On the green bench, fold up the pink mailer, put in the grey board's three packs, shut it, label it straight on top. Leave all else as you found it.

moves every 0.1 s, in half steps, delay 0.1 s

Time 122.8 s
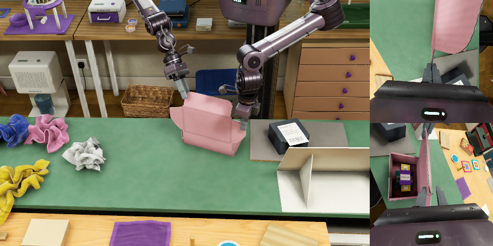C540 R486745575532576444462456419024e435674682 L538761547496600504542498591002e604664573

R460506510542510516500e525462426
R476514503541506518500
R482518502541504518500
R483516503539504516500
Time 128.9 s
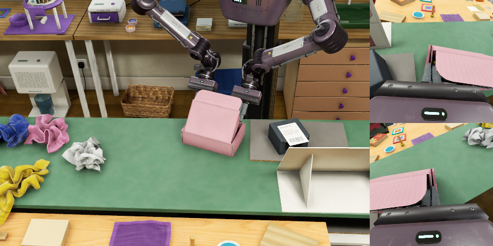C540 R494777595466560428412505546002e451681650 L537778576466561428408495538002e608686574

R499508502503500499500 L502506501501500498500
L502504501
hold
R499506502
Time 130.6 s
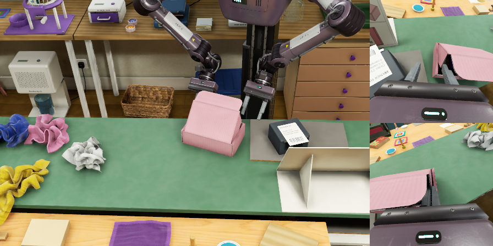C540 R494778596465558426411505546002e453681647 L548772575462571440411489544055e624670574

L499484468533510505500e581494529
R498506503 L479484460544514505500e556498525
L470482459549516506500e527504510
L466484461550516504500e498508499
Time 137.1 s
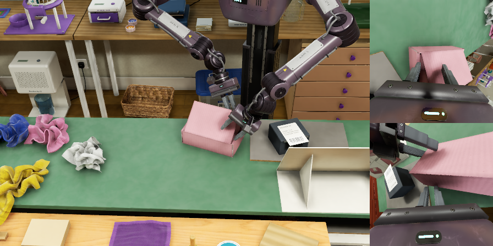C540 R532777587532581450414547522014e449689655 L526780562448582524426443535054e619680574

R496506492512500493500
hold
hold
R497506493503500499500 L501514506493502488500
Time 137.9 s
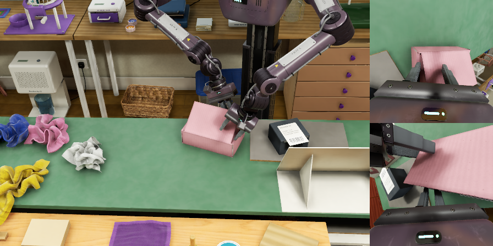C540 R531780585535584458416548526014e451689653 L525781562460590519419456539055e613677573

R502502511 L502518504487500472500e443502503
R502498530 L502518504489500476500e449510505
R499488545 L502516504492500483500e461508505
R485460541 L502514504495500489500e475506505
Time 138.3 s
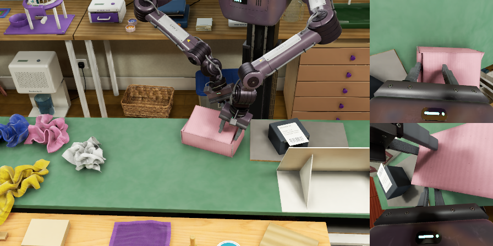C540 R531782588535584458416548526014e450690654 L525783562478597511413476542055e602676573

R470436528499498502500 Le486508503
R464444507507490507500
R465466491515482514500
R470484480517478518500e523458458
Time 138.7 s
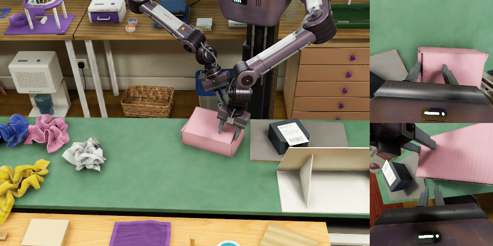C540 R525771594534586463413544523014e445680659 L525783562482598508412481543055e599676574

R475498479518476519500e531464449
R476512482518478519500e536478449
R478522486515480517500e538490453
R486536493508488510500e528506468
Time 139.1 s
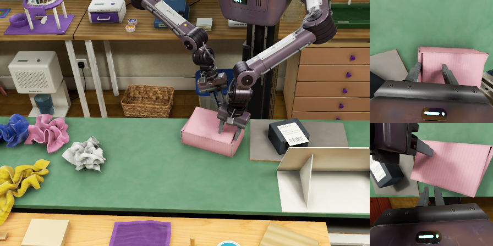C540 R520771590527594478406531514014e450675651 L525783562482598509412480543055e599676574

R494548501502496504500e514520485
R498548503
R498540499
R500530500
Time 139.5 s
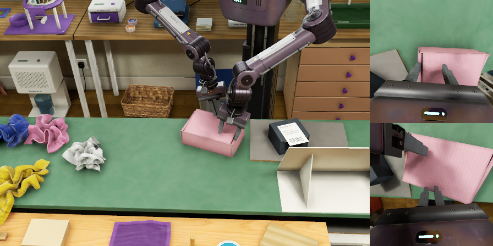C540 R518781589524596483404526509014e454679646 L525783562483598508411481543055e599676574

R500514500
R500504500
hold
hold
R497480501499498502516 L504496505502500501477
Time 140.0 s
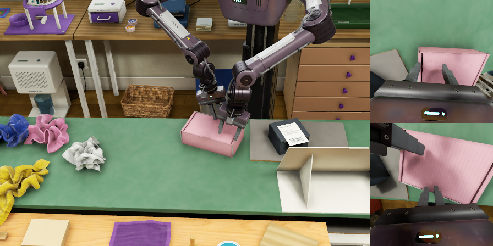C540 R518784589524596483404526510014e454681646 L525783562483598508411481543055e599676574

R488460504498494503500 L506482502501500503500
R465462510495482508500 L515462488501504513500
R442478519490468515500e478464522 L533450476505510522500
R432488523489462517500e476462525 L557456468505514529500
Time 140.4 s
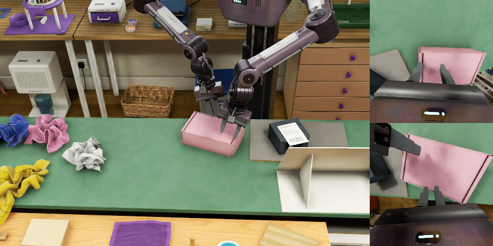C540 R513778589522596483403523503022e452676649 L526779561480598509413478544037e604674573

R429494520488462518500 L574470467506518535500
R429496518488462518500 L585484470507518536500e605502519
R430494516489464517500 L588494472506518535500e590506523
R436496518490468515500e479492536 L587498473506516535500e574512525
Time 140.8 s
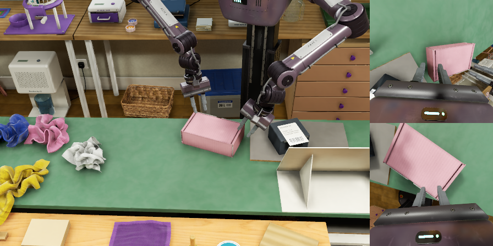C540 R498776593514597479404508472030e446669656 L542772553458589517427456552032e628672575

R446496517491472513500e480506535 L589498475506516535500
R467498510495484508500e487506523 L590496476506518535500
Re498506503 L590496476507518533500
L590496476507516533500
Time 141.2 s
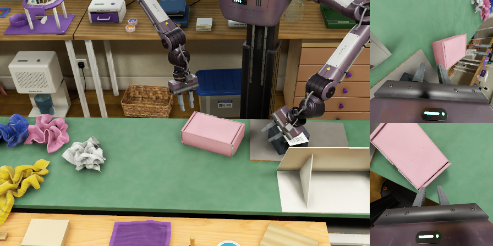C540 R486775596510596475411497454030e441668664 L561772547439574528449436558032e643675581

L589498477504516534500
R499500504 L581506486505516529500
L570510496505514525500
R498500503500500500500 L551518507504508519500
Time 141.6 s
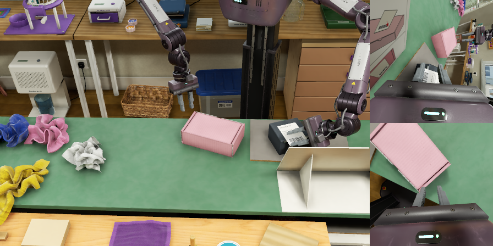C540 R487775596510596475411497454030e441668664 L581772542427556539474424560032e645680582

L533522515502504511500
L516514513
R501498503 L504504505499502502500
hold
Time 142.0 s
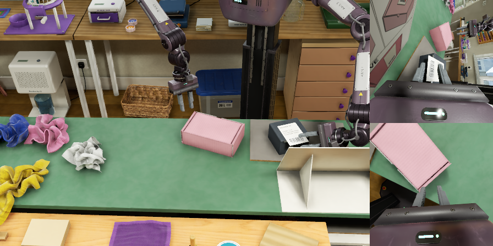C540 R487776596510597476411497454030e441668664 L590777543423548543484421559032e643687583

hold
hold
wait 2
R499498504 L497496505
hold
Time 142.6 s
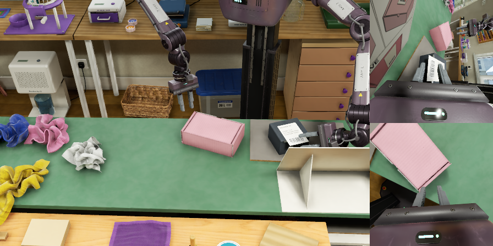C540 R487775596510597476411497454030e441668664 L590777543424548544485421560032e643687583

hold
hold
L495504511
L492508519
L490510522501498498500
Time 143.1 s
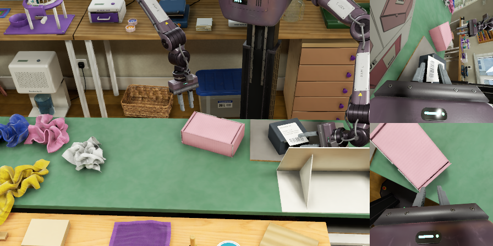C540 R487775596510596476411497454030e441668664 L589777544424548544485421560032e643687583

L491510521
L494506513
hold
hold
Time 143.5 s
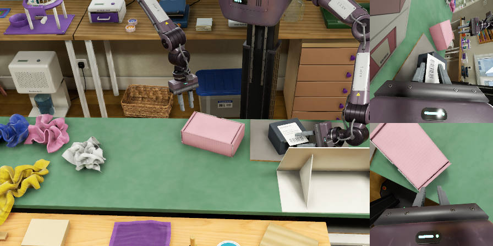C540 R487775596510596476411497454030e441668664 L588779547424548543484421559032e645687584

hold
L499498504500500500468
hold
hold
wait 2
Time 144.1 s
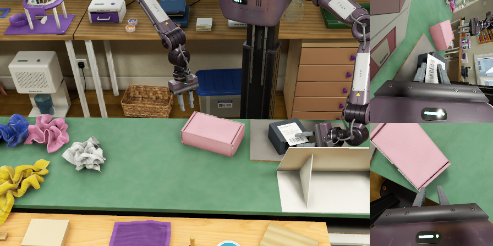C540 R487775596510597476411497454030e441668664 L588780547423548543484421559021e645687584

hold
L500506500
L499502497
L501492498
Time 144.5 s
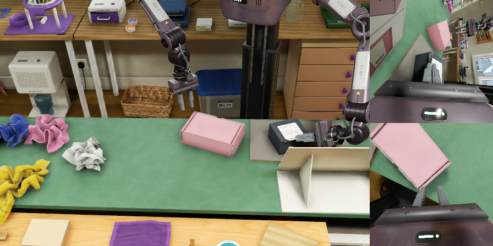C540 R486775597510596475411497454030e441668664 L587777548423546544485420558001e645687584

L499478502495500497500
L499464504
L497458515
L494454520
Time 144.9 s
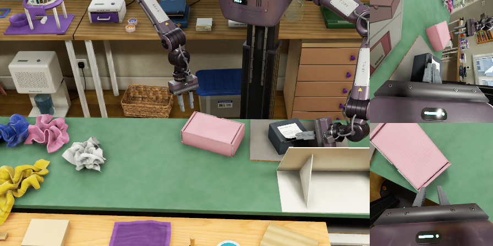C540 R487775596510597476411497454030e441668664 L587772548424548543484421559000e649681585

L494452520
L495450518
L495452518
L496456517
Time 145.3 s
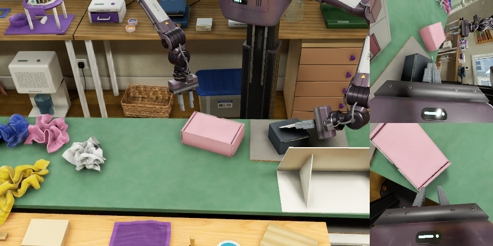C540 R487775596510596476411497454030e441668664 L586762552424548543484421559000e655674589

L497470512
L498486506
Le493510496
hold
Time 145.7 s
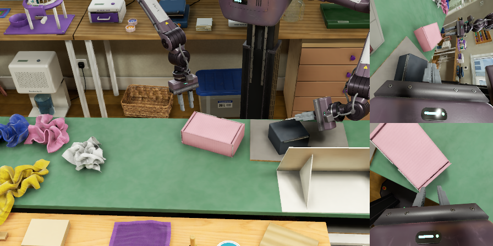C540 R487775596510596476411497454030e441668664 L586757554424548543484421559000e657673590

hold
hold
L478500515498488503500
L455502525497472508500
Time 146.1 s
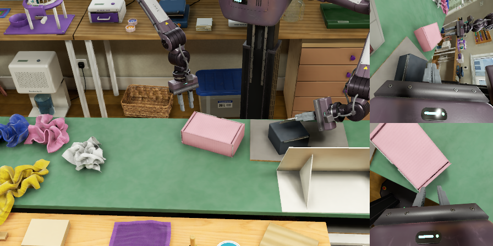C540 R487775596510597476411497454030e441668664 L586757553424548543484421559000e657673590

L439500534496460509500
L428498536495452511500
L421496537496448514500
L421496537496448514500
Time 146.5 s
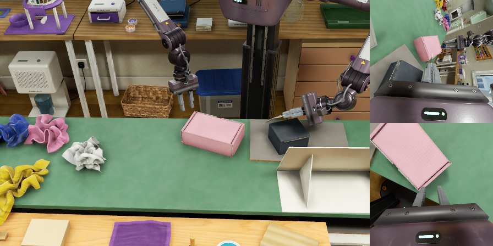C540 R487775596510596476411497454030e441668664 L571758561411543515472421555000e670678604

L422496535496448514500
L424496536496446514500
L425496537497446512500e472534470
L428498536501446510500
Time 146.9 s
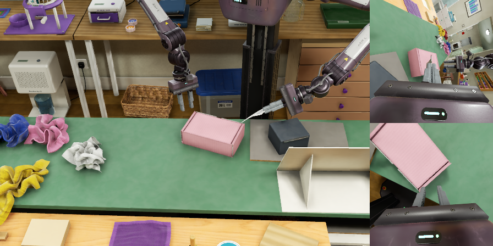C540 R486775596510597476411497454030e441668664 L556758567408535483461420545000e670680604

L429498532502446508500
L430500533504446505500
L431498531506446502500
L432500530509448501500
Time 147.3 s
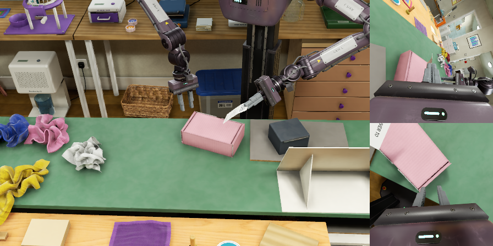C540 R486775596510596476411497454030e441668664 L538757574423530444450417524000e651702593

L432500530512448500500
L433500533512450500500e353642556
L446500531512458500500e391636610
L460500524510466499500e429618652
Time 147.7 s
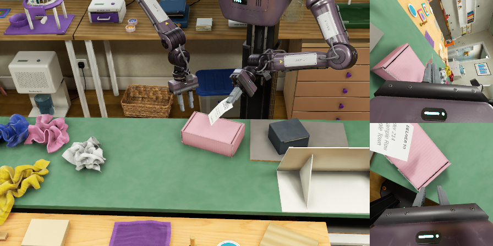C540 R486775596510596476411497454030e441668664 L523758581447536423447415497000e623732606

L472500517508470498500e435590663
L474500514507470497500e420562661
L470502513507470497500e403534654
L472504513507474497500e410510623
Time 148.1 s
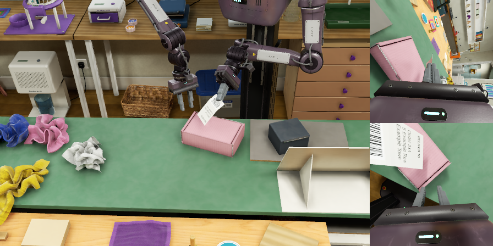C540 R486775597510596476411497454030e441668664 L517758584464541416448417481000e612745632

L487502508504486498500e449498562
hold
hold
hold
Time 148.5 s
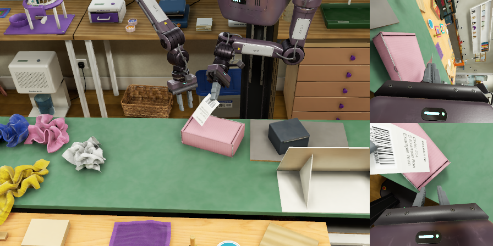C540 R486775596510596475411497454030e441668664 L513758586476545414449419472000e600746649

hold
hold
B500496504
L502498501 B501488513
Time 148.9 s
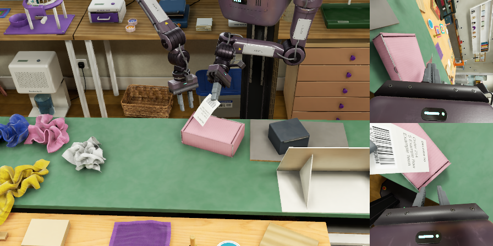C540 R486775596510596476411497454030e441668664 L513758586475545414449418472000e600746649

B502479524
B503470535
B504462544
B504455552
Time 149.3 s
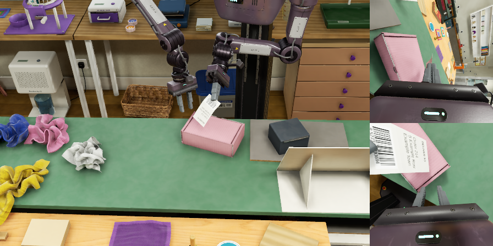C540 R485775594511597476415497448030e436668658 L513758585481545413452418469000e595746654

B505450558
B506447562
B507444565
B507443567
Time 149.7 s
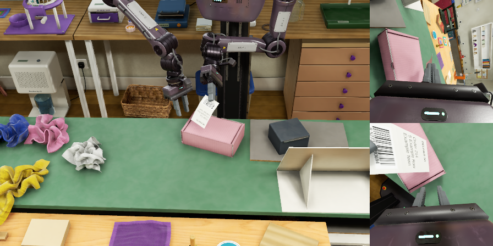C540 R482775588515596479425497434030e422668643 L510758584497545411458418461000e580746666

B507443567
B507446564
B506449559
B505454553
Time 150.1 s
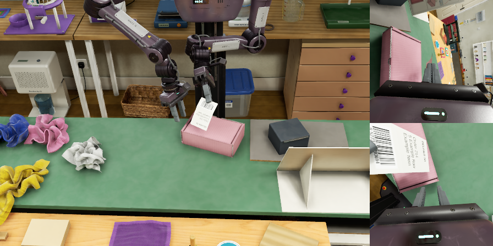C540 R480775580520596482440497420030e410668621 L508758582515545412466418453000e560746677

B504461546
B503468538
B502476528
B501485517
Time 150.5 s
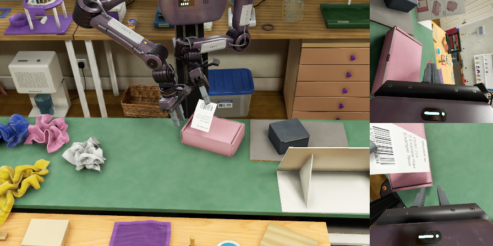C540 R479776574522596485453497412030e405668605 L507758580528545415474418449000e545746682

hold
hold
hold
hold
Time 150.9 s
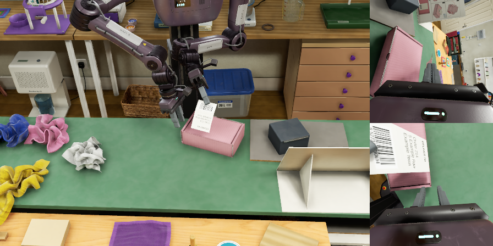C540 R480775573522596486455497411030e404668602 L508758580530545416475418448000e542746683

hold
hold
hold
hold
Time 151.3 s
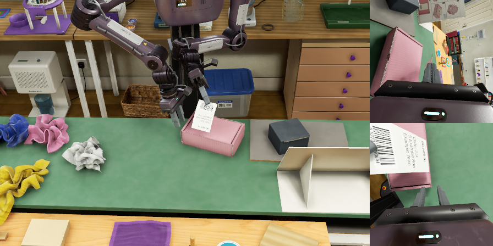C540 R479775573522596486455497411030e404668602 L507758580530545416475418448000e541746683

hold
L510516507e503502517
L513534509e506502535
L512540510499502502500e502500540
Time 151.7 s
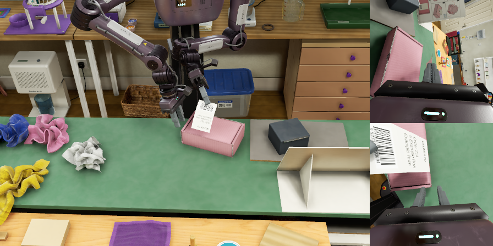C540 R480775573522596486455497411030e404668602 L508760580530545416475418448000e542746684

L509536511e496498538
L509532515e492498538
R504500501 L508526517e491496535
R522502500 L510524518
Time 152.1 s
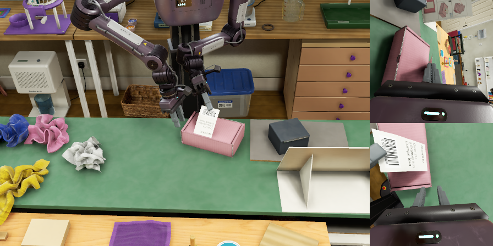C540 R479775573522596486455497411030e404668602 L510769583529545415475418448000e541746695

R543504500 L510526518
R564508497 L511528517
R577510496499498502500 L508530513
R580512495e578514477 L507528512
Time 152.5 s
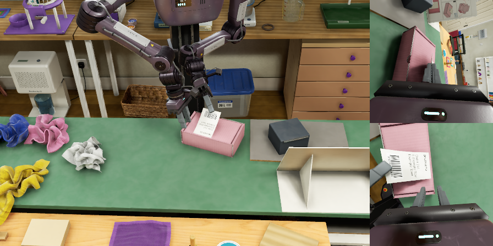C540 R488777573522596486455497411030e411670598 L512774586529544415475418448000e543745698

R575512495e574512482 L505524511
R556522499 L503514507
R534528503
R514524504
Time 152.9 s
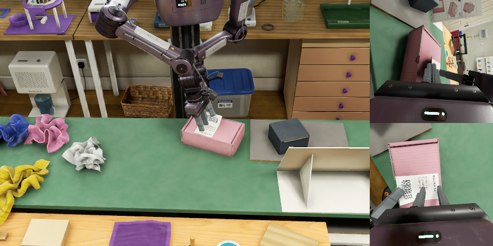C540 R504781571522597486456497410030e427674594 L513780588529544415475418449000e544746699

R503514502
R499508502
R499508502
hold
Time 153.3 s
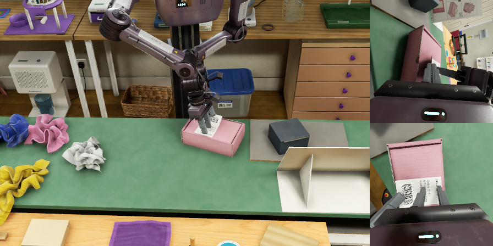C540 R505784572522597486456497410030e429676594 L513780588529544415475418448000e544746699

hold
L499496502500500500513
hold
L501494503499500502500
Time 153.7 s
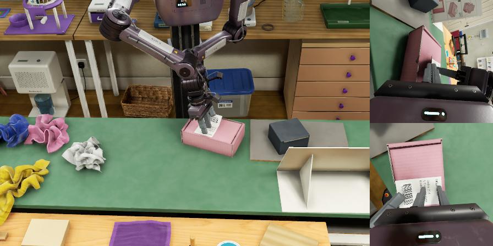C540 R505784572522597486456497410030e429676594 L513780588530545416475418448000e543746699

L501492506
L507490519
L515488532
L526486536503502502500
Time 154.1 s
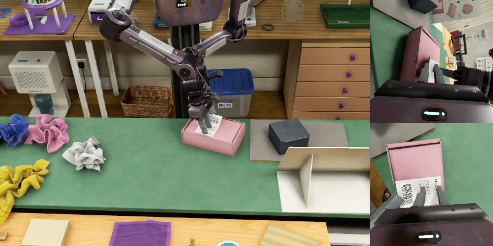C540 R506784572522597486456497410030e429676594 L514777591529545415476418448013e545745702

L538484533508508505500
L561486521518516512500
R499504502 L575488506526522519500e620476521
R501498506 L567488501524522518500
